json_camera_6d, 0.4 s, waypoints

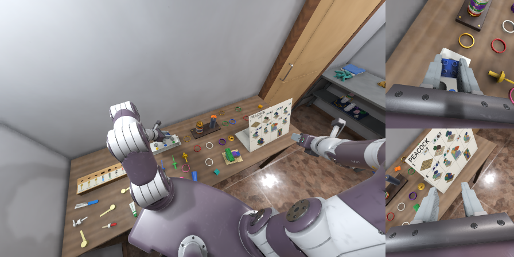R 482 43 573, 23 -12 96, 94 26 -20, 43. L -180 46 935, 53 4 85, 66 62 -44, 30. Base. Camera 904, 0 -60 -80
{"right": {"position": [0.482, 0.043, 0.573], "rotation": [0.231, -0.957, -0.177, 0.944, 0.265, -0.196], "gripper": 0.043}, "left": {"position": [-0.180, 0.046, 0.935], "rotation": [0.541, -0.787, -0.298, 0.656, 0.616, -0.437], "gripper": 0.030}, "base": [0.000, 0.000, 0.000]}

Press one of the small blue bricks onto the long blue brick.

{"right": {"position": [0.482, 0.044, 0.573], "rotation": [0.232, -0.957, -0.177, 0.944, 0.265, -0.195], "gripper": 0.043}, "left": {"position": [-0.035, 0.073, 0.906], "rotation": [0.597, -0.723, -0.348, 0.542, 0.683, -0.490], "gripper": 0.000}, "base": [0.000, 0.000, 0.000]}
